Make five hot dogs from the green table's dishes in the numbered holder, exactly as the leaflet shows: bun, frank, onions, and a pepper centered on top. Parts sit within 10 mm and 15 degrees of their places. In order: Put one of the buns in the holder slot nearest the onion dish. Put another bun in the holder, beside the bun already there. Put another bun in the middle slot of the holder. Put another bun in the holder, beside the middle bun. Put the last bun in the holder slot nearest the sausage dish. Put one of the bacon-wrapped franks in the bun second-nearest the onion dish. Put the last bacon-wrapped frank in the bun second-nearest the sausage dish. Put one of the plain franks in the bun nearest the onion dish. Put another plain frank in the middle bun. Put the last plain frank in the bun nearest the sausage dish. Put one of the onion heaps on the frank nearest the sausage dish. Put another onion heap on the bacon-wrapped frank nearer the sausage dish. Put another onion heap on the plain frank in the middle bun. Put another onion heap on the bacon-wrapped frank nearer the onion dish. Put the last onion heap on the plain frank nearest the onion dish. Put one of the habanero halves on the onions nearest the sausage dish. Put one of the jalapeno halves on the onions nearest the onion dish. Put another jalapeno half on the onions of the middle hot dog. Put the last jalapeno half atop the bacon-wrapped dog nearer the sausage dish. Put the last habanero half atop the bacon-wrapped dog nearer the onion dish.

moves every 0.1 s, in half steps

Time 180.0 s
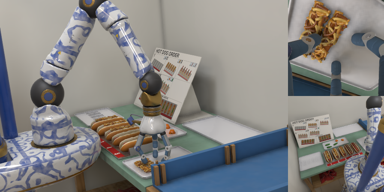C514 R496642618497600499592504540053t500466647i531517647m470518647e457514646

hold
hold
R503508503
R503496503t500498502
R501474504t500498501
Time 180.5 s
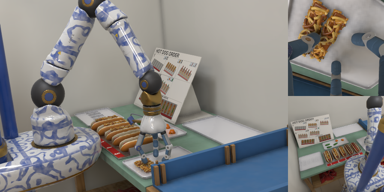C514 R496642618498600499592503540055t500464648i531517647m470518647e456514645

R497450505
R492440510t500501499
R489444515t500501499
R491460514t500501499
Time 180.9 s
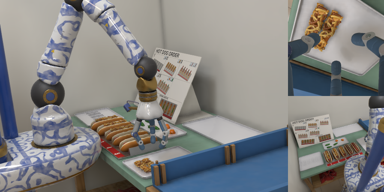C514 R495629621500600500592500540054t500464648i531517647m470518647e445508645

R492476512t500501499
R495490507
hold
R500500502
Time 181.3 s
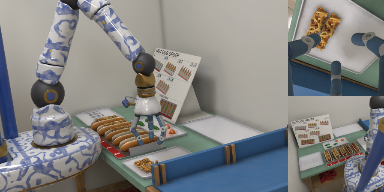C514 R494627622500600500592500540054t500465647i531517647m470518647e442506645

hold
hold
R502508498
R503516495
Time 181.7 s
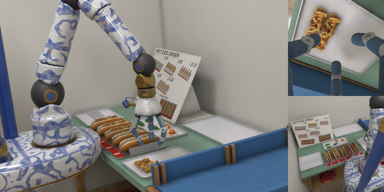C514 R494628622500600500592500540054t500465647i531517647m470518647e442506645

R506528490
R505540487
R507548486
R506548488
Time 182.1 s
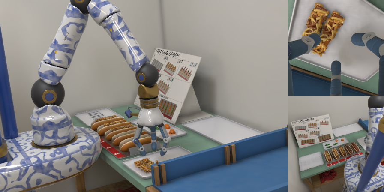C514 R495637619499600500592501540054t500465647i531517647m470518647e450510645

R504538491
R501526494
R500516498
R500508500
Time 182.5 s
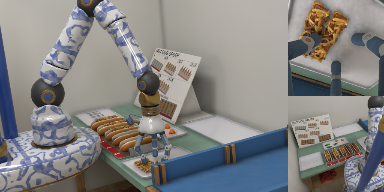C514 R496642618499600500592501540054t500466646i531517647m470518647e456513644

R502506502t500499500
R505506503
R507504505
R507504503
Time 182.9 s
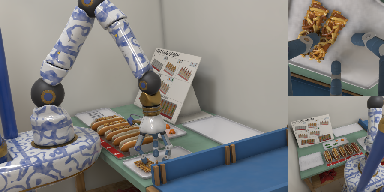C514 R496642619499600500592501540055t500463646i531517647m470518647e456513644

R505508503
R502512502
R502514502t500503501
R502518502t500503501
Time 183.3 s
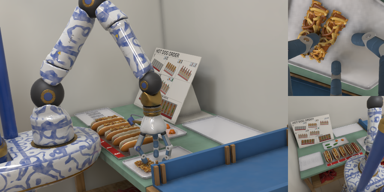C514 R496642619498600499592502540055t500464646i531517647m470518647e457514645

hold
R505516503
Rt500502502
Rt500503502
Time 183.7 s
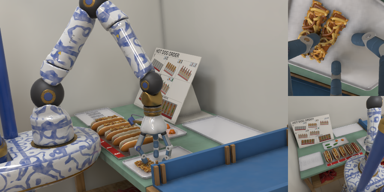C514 R496642619497600499592503540055t500464646i531517647m470518647e458514645

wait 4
Rt500504501
hold
hold
hold
R505508503
R503496503t500504501
R501474504
